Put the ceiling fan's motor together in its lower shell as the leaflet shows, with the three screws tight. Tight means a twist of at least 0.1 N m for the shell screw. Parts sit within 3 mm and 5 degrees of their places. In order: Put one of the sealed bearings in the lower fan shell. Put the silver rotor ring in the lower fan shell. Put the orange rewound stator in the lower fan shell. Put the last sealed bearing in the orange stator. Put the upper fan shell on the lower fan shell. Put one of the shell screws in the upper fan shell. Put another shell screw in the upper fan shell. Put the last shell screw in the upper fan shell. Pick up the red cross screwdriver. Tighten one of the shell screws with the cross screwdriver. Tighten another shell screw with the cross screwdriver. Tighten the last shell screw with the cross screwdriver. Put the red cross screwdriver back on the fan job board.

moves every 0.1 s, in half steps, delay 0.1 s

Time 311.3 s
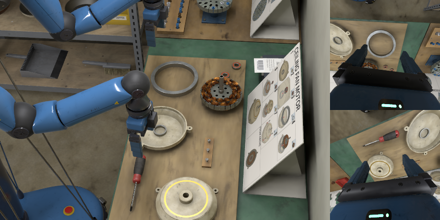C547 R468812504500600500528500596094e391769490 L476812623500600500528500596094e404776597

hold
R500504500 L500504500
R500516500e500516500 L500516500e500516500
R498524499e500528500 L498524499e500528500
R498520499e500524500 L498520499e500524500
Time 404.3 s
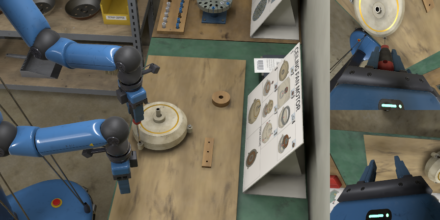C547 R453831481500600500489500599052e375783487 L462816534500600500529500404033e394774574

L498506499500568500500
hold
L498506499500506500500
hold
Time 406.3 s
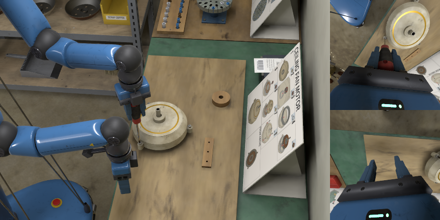C547 R454831481500600500489500599052e375783487 L461816534500600501584500554033e394774574

L500498500500386500500
L500498500500386500500
L498498499500386500500
L498500499499386502500
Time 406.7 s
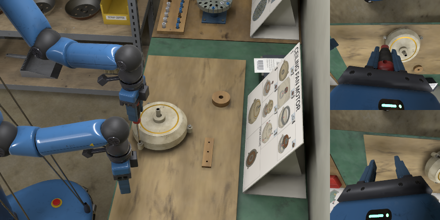C547 R454831481500600500489500599052e375783487 L461816534499600500512500599033e394774574

L500500500499386502500
L500498500502386501500
L500498500502386501500
L500500500500386500500
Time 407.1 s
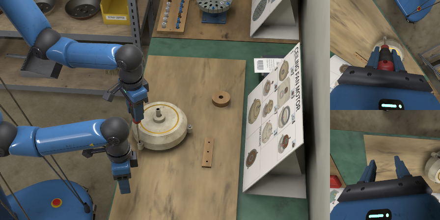C547 R454831481500600500489500599052e375783487 L461816534499600500431499572033e395774574

L500500500500390500500
L500506500500412500500
L500510500500448500500
L498508499500518500500
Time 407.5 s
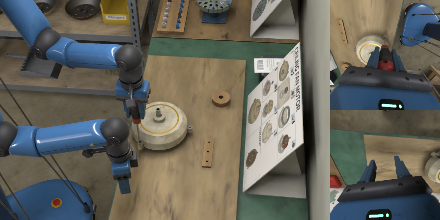C547 R454831481500600500489500599052e375783487 L461816534499600499400499508033e394774574

L498506499500582500500
L500506500498610499500
L500506500498616499500
L500506500500618500500
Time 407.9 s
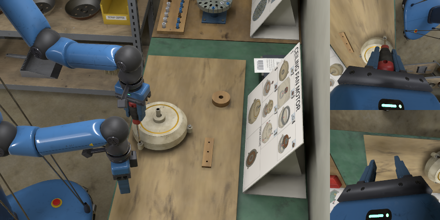C547 R453831481500600500489500599052e375783487 L461816534499600499421500562033e394774574

L500506500500618500500
L500506500498616499500
L500508500498616499500
L500506500498616499500
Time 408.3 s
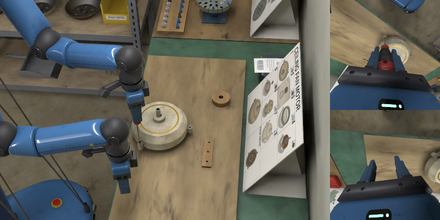C547 R453831481500600500489500599052e375783487 L461817534499600500498500600033e395774574

L498506499498616499500
L498506499500618500500
L498506499500618500500
L498506499498616499500
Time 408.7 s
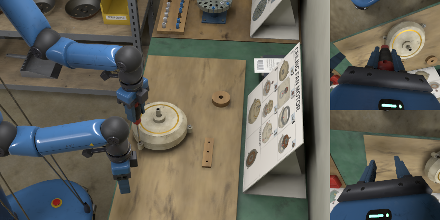C547 R453831481500600500489500599052e375783487 L461817534500600501576500565033e394774574

L498506499498616499500
L500506500500618500500
L500506500500618500500
L500506500500616500500
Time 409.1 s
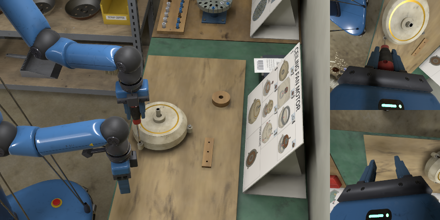C547 R453831481500600500489500599052e375783487 L461817534500600501599500483033e394774574

L498506499498616499500
L498506499498616499500
L498506499500618500500
L498506499500618500500
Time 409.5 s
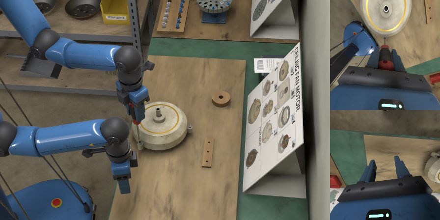C547 R453831481500600500489500599052e375783487 L461817534501600500550500413033e394774574

L500506500500608500500
L500506500499568502500
L500506500499526502500
hold
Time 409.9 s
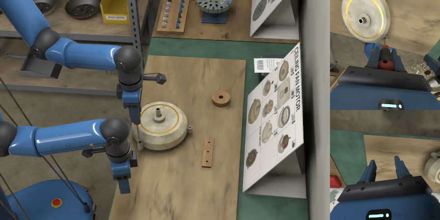C547 R453831481500600500489500599052e375783487 L461817534500600500490500400033e394774574

hold
L498500501498524499500
L498494501498534499500
L498494499500480500500
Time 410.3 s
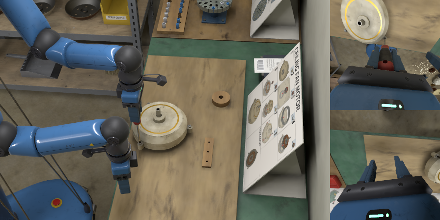C547 R454831481500600500489500599052e375783487 L461817534501600499478499402033e394775574

L500496500501418502500
L500498500501392502500
L498498499500388500500
L498498499500386500500
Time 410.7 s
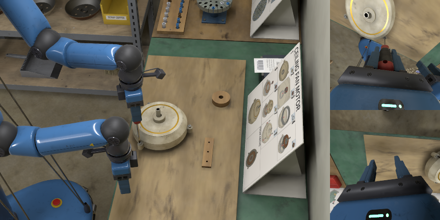C547 R454831481500600500489500599052e375783487 L461816534500600500538500407033e394774574

L500500500500386500500
L500500500502386501500
L500498500501386502500
L500498500499386502500
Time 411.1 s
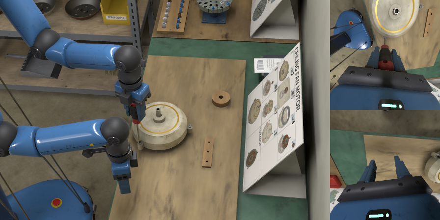C547 R454831481500600500489500599052e375783487 L461816534500600500595500470033e394774574

L500500500500386500500
L498500499500386500500
L498498501500386500500
L499498502499386502500
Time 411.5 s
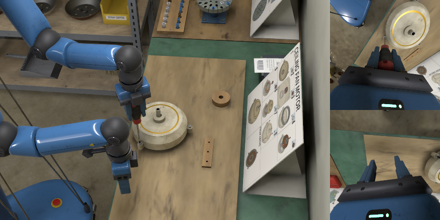C547 R454831481500600500489500599052e375783487 L461816534500600500584500554033e394774574

L500498500499384502500
L500498500502386501500
L500500500502388501500
L498500499500386500500
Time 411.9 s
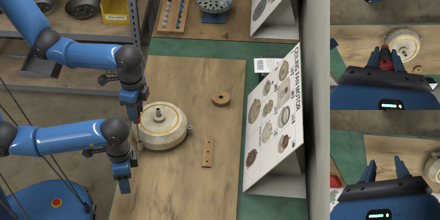C547 R454831481500600500489500599052e375783487 L461816534499600501512500599033e395774574

L498498499500386500500
L500498500500386500500
L500498500500386500500
L500500500500386500500
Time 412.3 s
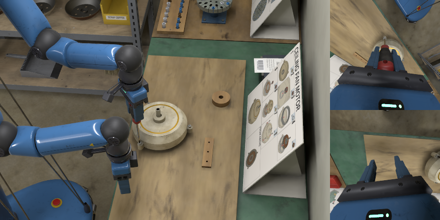C547 R454831481500600500489500599052e375783487 L461816534499600500431499572033e395774574

L500500500500390500500
L500506500500412500500
L500510500500448500500
L498508499500518500500
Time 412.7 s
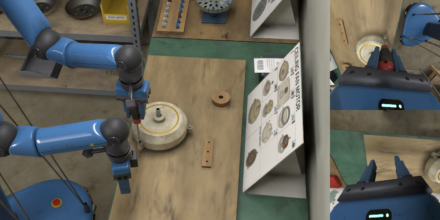C547 R454831481500600500489500599052e375783487 L461817534499600499400499508033e394774574

L498508499498582499500
L500508500498610499500
L500508500500616500500
L500508500500616500500
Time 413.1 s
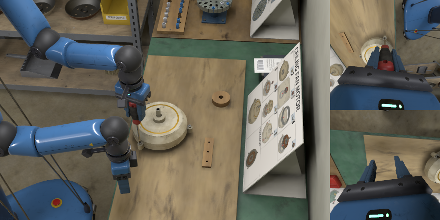C547 R453831481500600500489500599052e375783487 L461817534499600500422500562033e394774574

L500508500500616500500
L500508500500618500500
L500508500498618499500
L500508500498616499500
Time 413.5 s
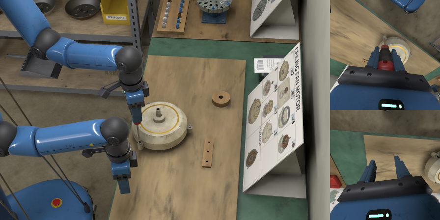C547 R453831481500600500489500599052e375783487 L461817534499600500498500600033e395774574

L500506500498616499500
L500506500500618500500
L498508499500616500500
L498508499498616499500
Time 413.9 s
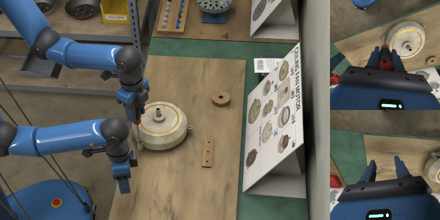C547 R453831481500600500489500599052e375783487 L461817534499600501576500565033e394774574

L498508499498618499500
L498506499498618499500
L500506500500616500500
L500506500500616500500
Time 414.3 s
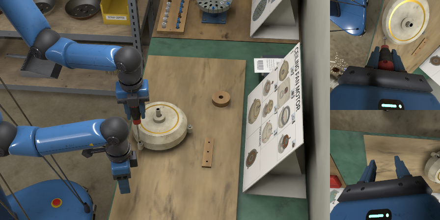C547 R453831481500600500489500599052e375783487 L461817534501600500599499483033e394774574

L498506499500618500500
L498506499498616499500
L498506499498616499500
L500506500500618500500
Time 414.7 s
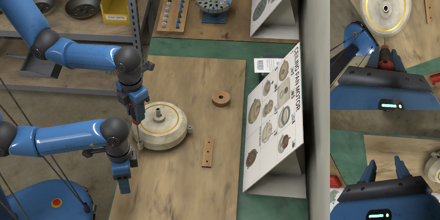C547 R453831481500600500489500599052e375783487 L461817534501600500550499413033e394774574

L500506500500610500500
L500506500500568500500
L498506499500524500500
hold
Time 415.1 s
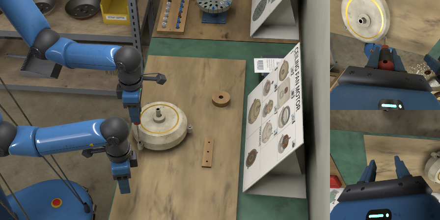C547 R453831481500600500489500599052e375783487 L461817534501600500490500400033e394774574

hold
L500500500499524502500
L500494500499534502500
L500494500500482500500
